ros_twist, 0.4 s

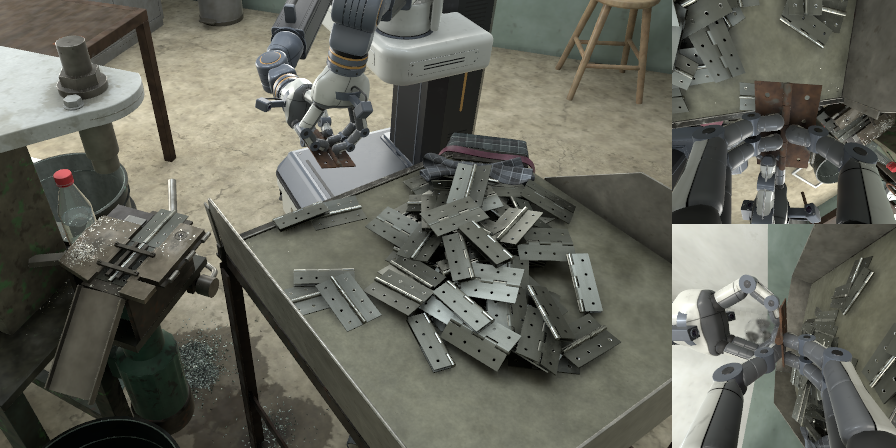R 430 581 161, -2 100 -2, 23 -2 -97, 0, tips 0 -7 145, 12 5 146, -12 5 145. L 444 629 163, 18 -5 -98, 98 2 18, 2, tips 0 10 129, 12 -8 131, -12 -8 131. Camera 778 1414 731, -31 -70 -65, -91 40 0

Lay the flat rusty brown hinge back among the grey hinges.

right_twist: {linear: {x: 0.000, y: 0.000, z: 0.000}, angular: {x: 0.00, y: 0.00, z: 0.00}}
right_gripper: {position: 0.000}
right_thumb: {thumb_x: 0.000, thumb_y: 0.000, thumb_z: 0.000}
right_index: {index_x: 0.000, index_y: 0.000, index_z: 0.000}
right_middle: {middle_x: 0.000, middle_y: 0.000, middle_z: 0.000}
left_twist: {linear: {x: 0.000, y: -0.002, z: 0.003}, angular: {x: 0.09, y: 0.01, z: 0.02}}
left_gripper: {position: 0.000}
left_thumb: {thumb_x: 0.000, thumb_y: 0.000, thumb_z: 0.000}
left_index: {index_x: 0.000, index_y: 0.000, index_z: 0.000}
left_middle: {middle_x: 0.000, middle_y: 0.000, middle_z: 0.000}
